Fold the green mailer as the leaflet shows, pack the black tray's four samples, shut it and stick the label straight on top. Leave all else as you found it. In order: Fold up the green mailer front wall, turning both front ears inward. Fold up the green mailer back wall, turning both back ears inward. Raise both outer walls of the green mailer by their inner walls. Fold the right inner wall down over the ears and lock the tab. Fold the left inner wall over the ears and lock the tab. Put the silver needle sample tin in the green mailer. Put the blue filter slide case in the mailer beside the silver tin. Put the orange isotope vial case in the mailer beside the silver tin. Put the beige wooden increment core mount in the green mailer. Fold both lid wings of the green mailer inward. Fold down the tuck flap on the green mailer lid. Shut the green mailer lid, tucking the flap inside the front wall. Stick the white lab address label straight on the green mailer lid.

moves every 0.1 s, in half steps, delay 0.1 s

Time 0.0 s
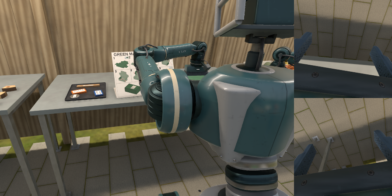C525 R648589450500600500401500487110e701546398 L562587473501600500401501488110e496538438

hold
R500494500 L500494500
R500482500e500482500 L500482500e500482500
R500466500e500464500 L500466500e500464500
R500452500e500456500 L500452500e500454500
R500446500e498454501 L500448500e502454499
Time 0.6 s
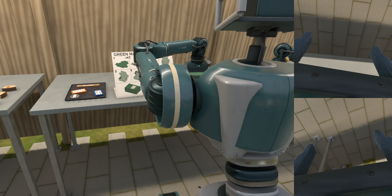C525 R648582450500600500401500487110e701540398 L562579473501600500401501488110e496532438

R500460500e500462500 L502458499e502462499
R500468500e500468500 L502468499e500468500
R500468500e500468500 L500468500e498466501
R500468500e500464500 L500468500e498464501
R500478500e501468497 L500478500e498470501
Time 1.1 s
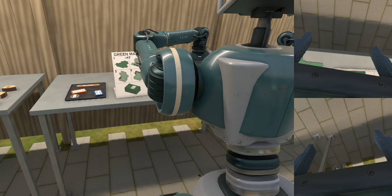C525 R648572450500600500401500487110e701529398 L563569473501600500401501488110e496521438

R500492500
hold
hold
hold
hold
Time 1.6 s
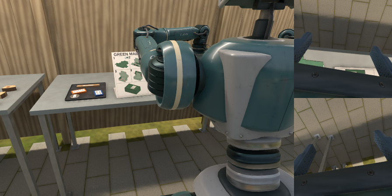C525 R648571450500600500401500487110e701528398 L563568473501600500401501488110e496520438

hold
L504500498499500498500
L511500495497502493500
L520502491494502487500e495498498
L528502488493502483500e495496498
L537498484492504477500e493502499
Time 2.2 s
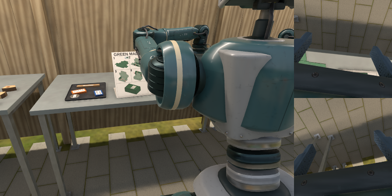C525 R648571450500600500401500487110e701527398 L566568472508600497401507488110e495520438

L547498482489504470500e493504499
L555492481487500464500e493502499
L561484480487498460500e490500498
L567476478485498456500e490502498
L570466481483494451500e488508498
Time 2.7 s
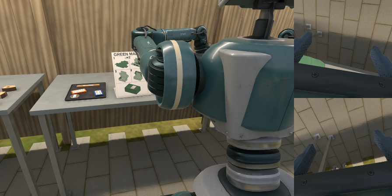C525 R648571450500600500401500487110e701528398 L580566466539591486408537487110e493520437

L571454489484490448500e488508498
L568442497482484444500e488504498
L567432508482478443500e485502496
L556426524482472443500e485502496
L546420541480466443500e485506496
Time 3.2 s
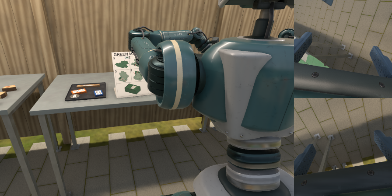C525 R648571450500600500401500487110e701527398 L599551465580557483441573467110e490521437

L530420559479458446500e486508497
L512426578476450449500e483510496
L493438595476444454500e482506495
L473454608472438460500e482506495
L453474614468434466500e482508495
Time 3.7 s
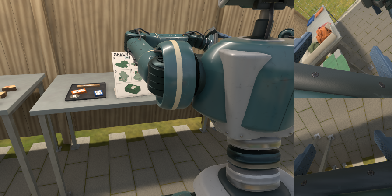C525 R648571450500600500401500487110e701527398 L603531486598513517501577436110e485523435

L435500616465432474500
L416528613462432484500e484504494
L403552599459432492500e484506494
L393576581454432498500e484506494
L389594555450436504500e484506494
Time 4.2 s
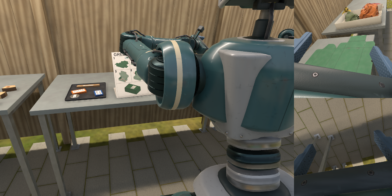C525 R648571450500600500401500487110e701528398 L581537515571514569557547433110e481524434

L385610530446440510500e484506494
L389618505444448516500e489504496
L397616479441454519500e489502494
L403610457441460519500e492504497
L411600441440464517500e489508496
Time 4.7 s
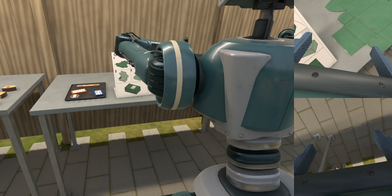C525 R648571450500600500401500487110e701527398 L552568518526561575583525450110e477526432

L422576451442462508500e498514501
L436548469446456497500e507524506
L451536471451458493500e509526507
L461530465452464490500e506524504
L470524461457468490500e506522504
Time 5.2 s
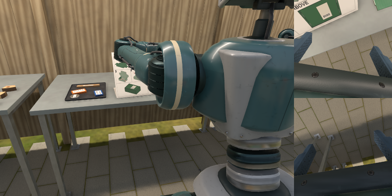C525 R648571450500600500401500487110e701528398 L533585506505592539597506475110e477532433

L480516463461474491500e506520504
L485514465464480492500e509520505
L488510468470486491500e503518501
L493506475477490492500e503516501
L496502480482492495500
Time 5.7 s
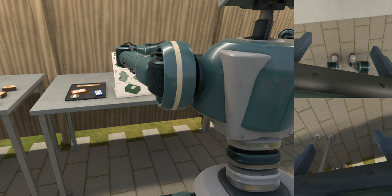C525 R648571450500600500401500487110e701527398 L528589497509599507600492495110e478537433

L499502487488496497500
L499502494
L499500498
hold
hold
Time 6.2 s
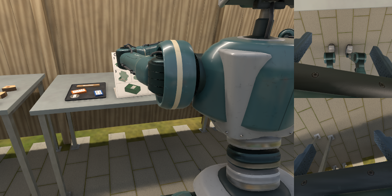C525 R648571450500600500401500487110e701527398 L528589494511599500599489498110e478538433

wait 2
R496500502501500502500
R488502503502498504500
R481502506501498506500
R473502507502498510500
R465502509504496514500
R456502510503496516500
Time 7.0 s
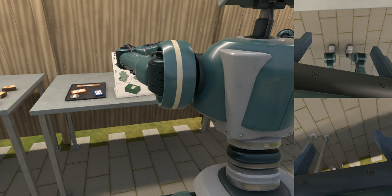C525 R643571452493600502401494486110e700526399 L528589494511599500599489498110e478538433

R447502514503496518500
R438502514505496522500
R431500512505496526500
R422496512504496529500
R416494512503496532500
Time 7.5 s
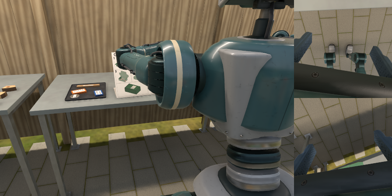C525 R626572455473596505405474481110e698523405 L528589494510599500599490498110e478538433

R410492513503498536500
R405486513503500538500
R400480511500502541500
R394470511496504545500e480490535
R392456516491510550500e478486536
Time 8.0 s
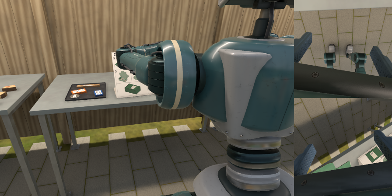C525 R600568458441581505420443481110e693520414 L528589494510599500599490498110e478538433

R392442523486518554500e477490536 L500500500
R393432529481524556500e473498542
R402428540477530558500e471504543
R411428552475534557500e472502541
R424432561471538554500e466506543
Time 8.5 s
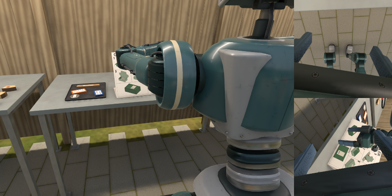C525 R571551467411544511457410506110e685519425 L528589494511599500599490498110e478538433

R435438572468542553500e464512544
R452452580467546549500
R464468588461550545500e459516542
R475484589459554542500e455518541
R488506588457556536500e454522540
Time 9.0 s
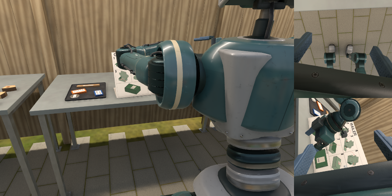C525 R557538488410510543511411544110e674522437 L528589494510599500599490498110e478538433

R500528585456556530500e453526538
R510550578451560523500e452528536
R526572569445562519500e453532531
R541590559441564515500e463534525
R551600541439562509500e461528521
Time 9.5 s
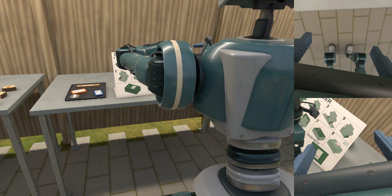C525 R560551509443521579559444558110e662530446 L528589494511599500599489498110e478538433

R554604518437558506500e468524516
R555598500438552503500e475524513
R555584487441548504500
R552568480444542507500
R543554475447536508500
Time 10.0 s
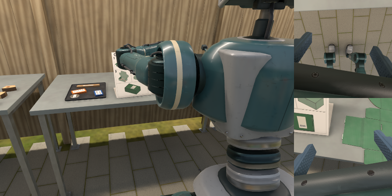C525 R574577510481566573588478542110e657535449 L528589494511599500599489498110e478538433

R537544469451532508500
R529538461453530507500
R523532457455526507500
R517522458457524508500
R514516457461520506500
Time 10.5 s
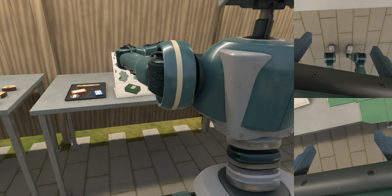C525 R583587500492591541598500520110e657537449 L528589494511599500599489498110e478538433

R508512459465516504500
R506508463467514505500
R503502466472512506500
R504500470476510504500
R502500475479508502500
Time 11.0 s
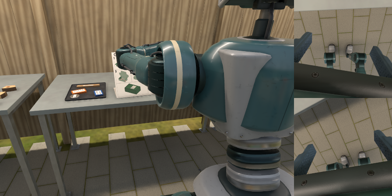C525 R585589490491599512600509504110e657539449 L528589494511599500599489498110e478538433

R500500480484506503500e500496500
R500498485487504501500
R500498491492502501500
hold
hold
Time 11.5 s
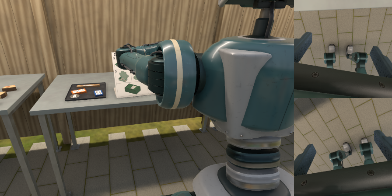C525 R585589485489599500599511499110e657538449 L528589494511599500599489498110e478538433

R500498500
hold
hold
hold
B501498501
B502496502
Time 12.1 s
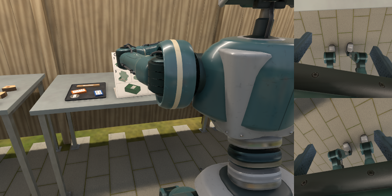C525 R585589485489599500599511499110e657538449 L528589494511599500599489498110e478538433

B502493502
B503491503
B504489504
B505487505
B506485505
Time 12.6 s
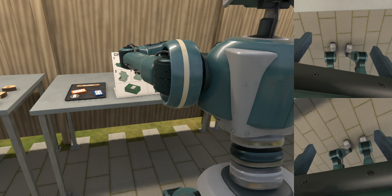C525 R588589488489599500599511500110e661538453 L531589496511599500599489500110e482538435

B506483506
B507481507
B508479508
B509477508
B510475509
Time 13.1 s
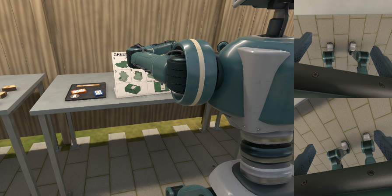C525 R595589494489599500599511503110e669538461 L538589501511599501599489502110e491538438

B510474510
B510472511
B511470511
B512469511
B513468511
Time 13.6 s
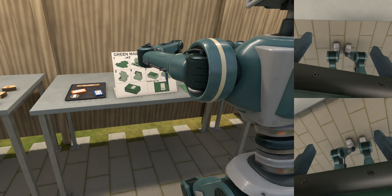C525 R605589503489599499599511507110e679538473 L547589508510599501599489506110e502538443

B513467512
B513466513
B513465513
B514463514
B515462514
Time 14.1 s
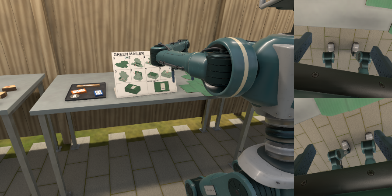C525 R615589515489599499599511512110e692538488 L558589516510599502599489511110e516538449

B515462514
B515462514
B515461514
B515461514
B515460515
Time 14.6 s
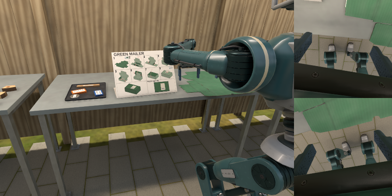C525 R627589528490599498598511517110e704538506 L569589526510599502598489517110e532538457

B515461515
B515461514
B515460514
B515460515
B515461515
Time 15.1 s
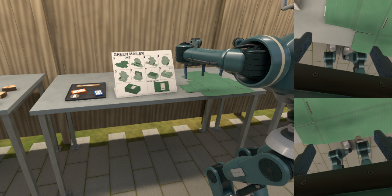C525 R638589542490599498597511523110e716538524 L580589537510599503597489522110e547538466

B515462514
B515463513
B514464513
B513465513
B513466513
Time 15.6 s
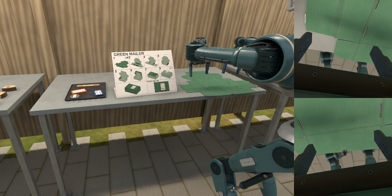C525 R647589556490599497595511528110e727538542 L590589548510599503596489527110e560538475

B513467512
B513468512
B512469511
B511471510
B510473510
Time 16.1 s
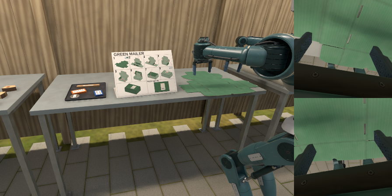C525 R655589569490599497594511532110e735538558 L598589558510599504594489531110e571538484

B510474510
B509476509
B508478508
B508480507
R499500498 B507481507
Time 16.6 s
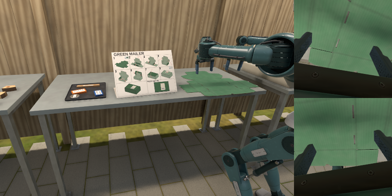C525 R660589578490599496593511535110e740538570 L603589565510599504593489535110e579538490

B506484506
B505486505
B505488505
B504490504
B503492503
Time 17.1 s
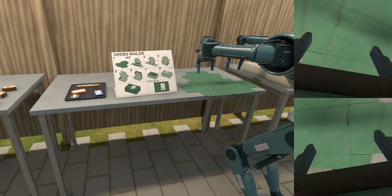C525 R662589583490599496592511537110e743538577 L606589570510599504593489536110e584538494

B502494502
hold
hold
hold
hold
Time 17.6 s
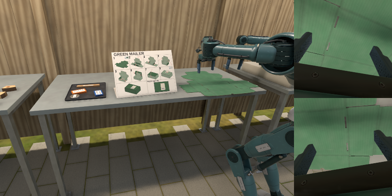C525 R663589584490599496592511537110e744538579 L607589571510599504592489537110e585538495

hold
R500530496 L499530503
R500562491 L498560505
R500576489 L498572505
R498572490 L498568505
R500572489 L498570505
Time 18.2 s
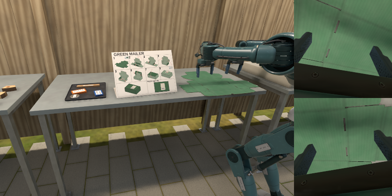C525 R663602582490599496592511537110e744545578 L606601572510599504592489537110e586545496

R500568491500502500500 L496566506
R500550496 L498550505
R501534497 L501532502
R500522500 L500522500
R500520500e496502500 L500518500
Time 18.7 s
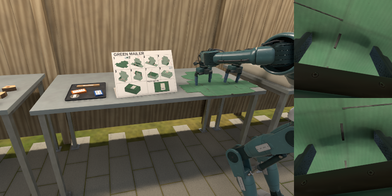C525 R663615581490599496592511537110e743551577 L606615573510599504592490537110e589551497

R500520500 L500518500
hold
hold
R500518500
hold
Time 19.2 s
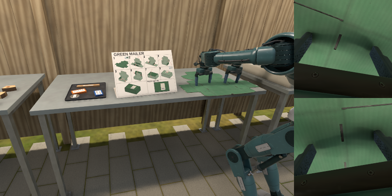C525 R663616581492600497593508537110e742550577 L606615573507600504593492537110e589551498

hold
R500516500497498503500 L500516496
R498516505497494503500 L505516481500496496500e482502477
R497514512498490505500 L511516460499490494500e469502463
R495514518498486505500 L516516447498486494500e466508456
R493516518498486505500 L519516444498484494500e468510457
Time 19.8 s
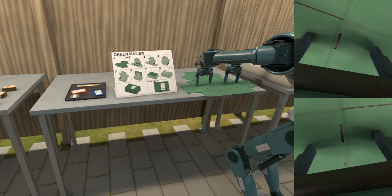C525 R663616581493600497591508540110e741550577 L607615570507600505592491539110e586550494

R490516517498486505500 L520516446497484493500e471506458
R489514514499486507500 L520516450497486493500
R491514510 L514516466498490494500
R497510503 L507512482
R506488493498498505500 L508488479
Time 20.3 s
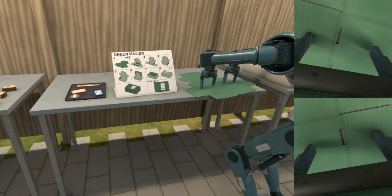C525 R661616584493600496587508549110e739550577 L611615558506600506587492548110e580550486

R519464479 L513466464
R536456458499498503500 L517458445499498498500
R553470442500500500500 L525470426
R558482438501500497500 L526482419498500501500
R559484435 L526484415496500502500
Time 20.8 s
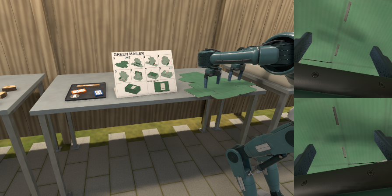C525 R670609574493600496586508550110e751547577 L615608544507600505587492549110e573547475

R560486433501500497500 L528486414496500502500e481488456
R560486433500500496500e545486493 L528486414497500503500e482486458
R563486434500500496500 L529486411497500503500e484486457
R558486438 L526486419496500502500e488492462
R533492462501500497500 L516492452
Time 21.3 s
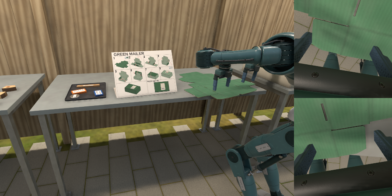C525 R687604556495600498587505550110e764544575 L623604520504600503587495549110e568544463

R510498487 L506498484498500501500
R500502500
hold
R500504500 L498504501
R497522497498502501500 L492520501501502497500
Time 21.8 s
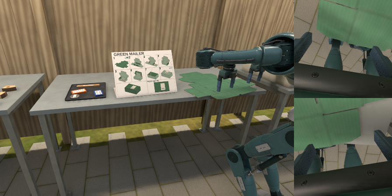C525 R690604553496600498587504550110e764544575 L624603516504600502587496550110e568544463

R495540493500504500500 L486538502502504495500
R495548493500506500500 L483544501504506494500
R495548493500506500500 L484544503504506494500
R498538494 L490536502
R499528498 L496528502
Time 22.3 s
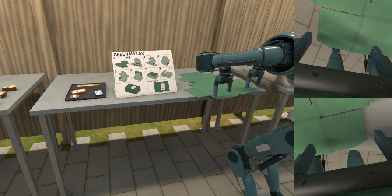C525 R689614551496600498589504546110e762550574 L620613517508600504588491546110e568548457

R500520500 L500520500
R500516500 L502514499
L500508500
hold
R500512500
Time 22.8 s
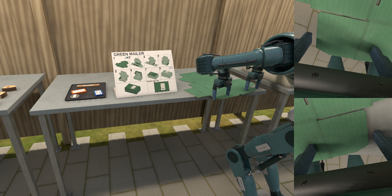C525 R689617551498600499589502546110e761551575 L620617517508600504588491546110e568550457

hold
L501500502
R494508496 L506500504
R488504492 L512500508
R483504490 L515500509498500501500
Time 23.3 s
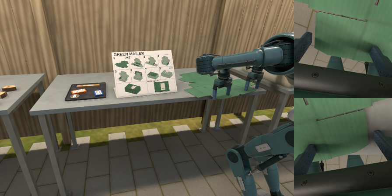C525 R688617551498600499589502546110e760551575 L622617518508600504588491546110e569550459

R478504490 L512500508
R481504491 L511500506
R483504490 L514498507502502499500
hold
R483502490
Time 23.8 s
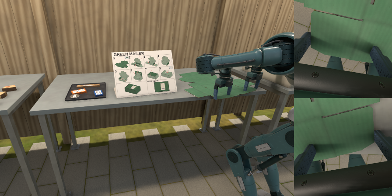C525 R687617550498600499589502546110e758552575 L622617518506600503588494546110e569550462

R483500490
R483496492499500503500 L516498506501502497500
R483492492501500497500 L516494506498502505500
R483488490504500494500 L517490508496502511500
R482482488502500495500 L518484507497502508500
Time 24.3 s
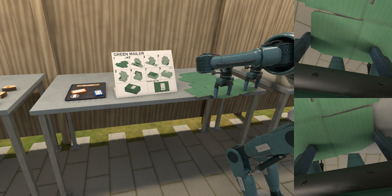C525 R686616550505600502589495545110e754551576 L622616518498600499589502546110e570550466

R480476489500498500500 L521478508499502503500
R477474488 L524472509500502500500
R475474487 L524474511501502497500
R472472486496500511500 L527476512
R473474488493500514500 L524478511506502489500
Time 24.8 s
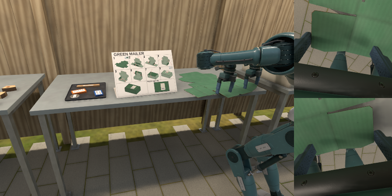C525 R685610549508600504589491546110e750549577 L625609519493600496588508546110e572548472

R489480494487498525500 L508482503513502475500
R509486505480498539500 L488488492518500462500
R528490514475500548500 L472492481523500453500
R537490519476500545500 L465492480524500455500
R523494514487500530500 L477496488516500471500
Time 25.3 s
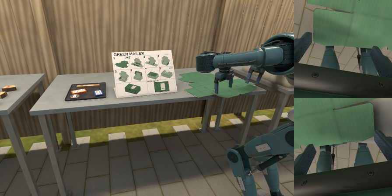C525 R688605551476596487585528544110e776547570 L621605517525596512585472544110e566546447

L490500498
hold
R500500500 L500500500
R503502501499500503500 L502502499501500497500
R505512507491498515500 L497510497509498485500
